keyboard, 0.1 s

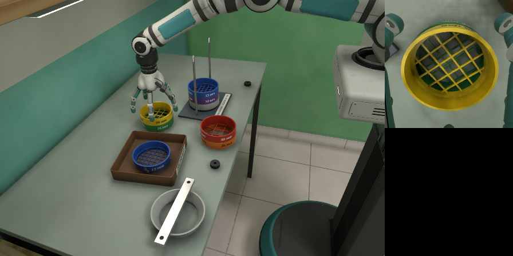R -182 584 910, 0 100 0, -94 0 34, 156, tips 0 -86 146, 82 -27 147, 51 70 146, -50 70 146, -82 -27 146. Camera 671, -4 61 79, 100 6 0

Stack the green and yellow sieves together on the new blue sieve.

> f4 x1
